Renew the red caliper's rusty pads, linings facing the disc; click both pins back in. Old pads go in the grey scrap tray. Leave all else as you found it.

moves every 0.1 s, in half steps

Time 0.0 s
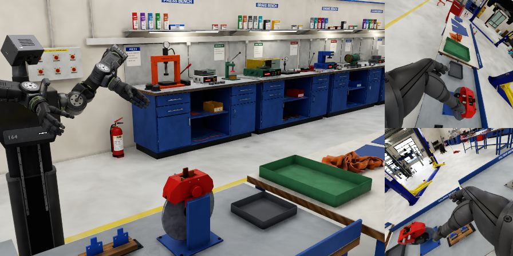C515 R391577546588546505497517401081t513490603i518589604m503590605r489590602l476588586e287542535 L445569608560543432444462426081t513510603i518411604m503411605r489410602l476412586e405530693

R496498501 L496498501
Lm500501500
Li498500500m500516499r500509501l500502501
Li497500500m500537488r500536496l502520506
Li496500500m501547468r502554473l505545497
Li497500500m502535463r502544457l506551473
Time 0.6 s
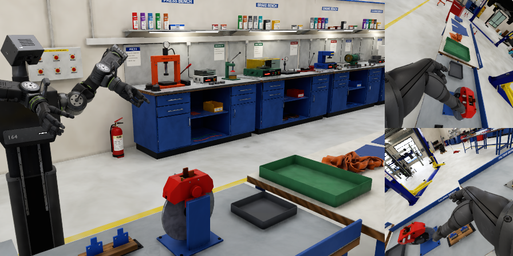C515 R391577546588547505497517401081t513490603i518589604m503590605r489590602l476588586e287541535 L445569608560543432444462426064t513510603i514411604m504456584r490458587l480447589e405530693

Lm501515473r502520462l503532461
Ll502510471
Lm500501495
Lm500500496r500499496l501500495
Rm500499500 Lr500500498l500500498
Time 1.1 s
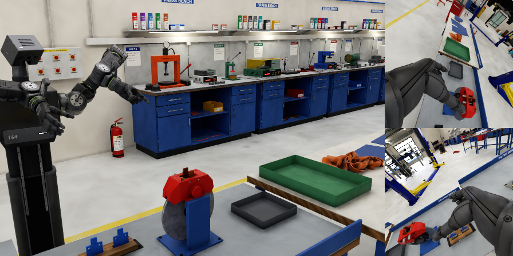C515 R391577546588546505497517401081t513490603i518589604m503590605r489590602l476588586e287541535 L445569608560543432444462426061t513511603i513411604m505463564r492467558l482468553e405530693

Ri498500500m500484499r500491501l500498501 Ll500500498
Ri496500500m500463488r500464495l502480506 Lr500500499l500500499
Ri496500500m501453468r502447473l505455497
Ri497500500m502465463r502457456l506449473 Lr500499499
Rr502480463l503468461
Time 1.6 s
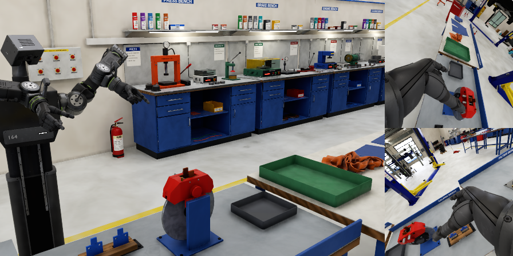C515 R391577546588546505497517401061t513490603i513589604m505538572r491534568l482535573e287541535 L445569608560543432444462426061t513511603i513411604m505463562r492467555l482468551e405530693

Rm501496489l502490471
Rm500499495
Rm500500496r500501496l501500495
R496494501r500500498l500500498 L496494501
R496480501r500500498l500500498e500484500 L496480501e501482497
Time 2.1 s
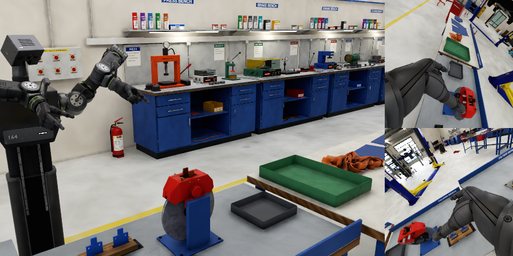C515 R391577546588547505497517401061t513489603i513589604m505536563r491533557l482532552e287541535 L445569608560543432444462426061t513511603i513411604m505463562r492466555l482468551e405530693

R496462501r500500499l500500499e500464500 L496460501e499464498
R496442501e500448500 L496442501e499448498
R496434501r500501499e498442501 L496434501e498442501
R496434501e500442500 L496434501e500442500
R498440501e500444500 L496438501e501442497
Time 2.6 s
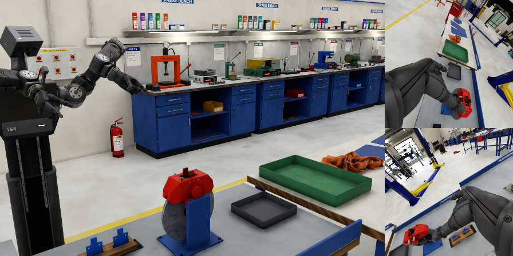C515 R391565546588546505497517401061t513489603i513589604m505536563r492534555l482532551e287532535 L445558609560543432444462426061t513511603i513411604m505463562r492466555l482468551e405521693

R498448501e502446499 L498446501e503444497
R498462501e503456497 L498462501e505450496
hold
hold
L496496501
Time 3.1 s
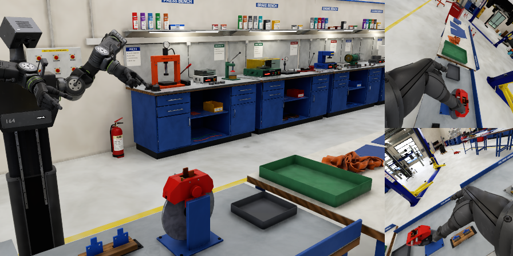C515 R391560546588547505497517401061t513489603i513589604m505536563r492534555l482532551e287524535 L446552608560543432444462426061t513511603i513411604m505463562r492466555l482468551e405513693

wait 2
B500501500
B501504500
B501510500
B502516499
B503522499
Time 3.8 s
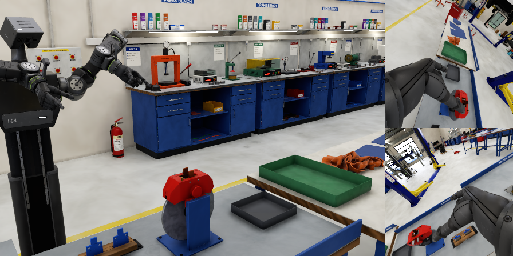C515 R394560547589546505497517402061t513489603i513589604m505536563r492534555l482532551e291524536 L448551609560543432444462426061t513511603i513411604m505463562r492466555l482468551e408513694

B504527499
B504532499
B505537498
B506541498
B506546498
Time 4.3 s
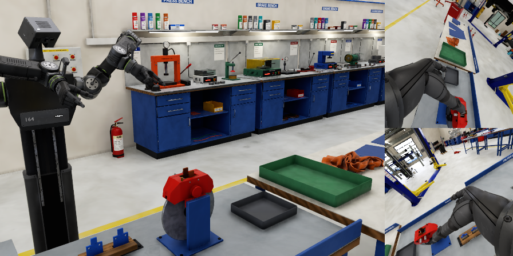C515 R410560553588546505497517402061t513489603i513589604m505536563r492534555l482532551e306524543 L464552615560543432444462427061t513511603i513411604m505463562r492466555l482468551e425513700

B506550499
B507554498
B508556498
B508559498
B508562498
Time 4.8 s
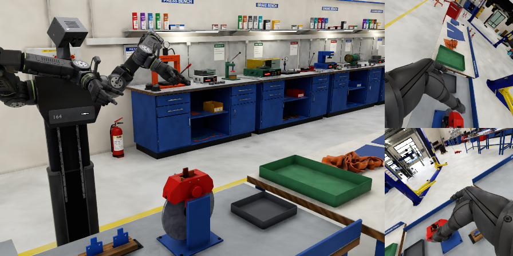C515 R436560563588546504496517402061t513489603i513589604m505536563r492534555l482532551e332524553 L491552625559543432443462427061t513511603i513411604m505463562r492466555l482468551e452513709

B509564497
B509565497
B509566498
B509567498
B509567497
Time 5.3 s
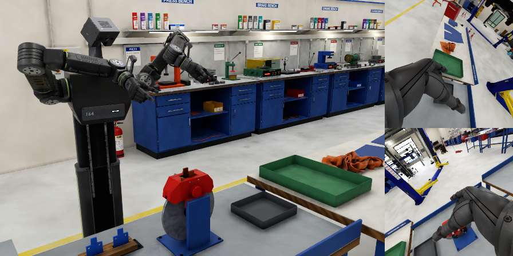C515 R468560574588546503495517402061t513489603i513589604m505536563r492534555l482532551e363524566 L523552636559543431443462428061t513511603i513411604m505463562r492466555l482468551e484513721

B509566497
B509565497
B508563498
B508561498
B508559498
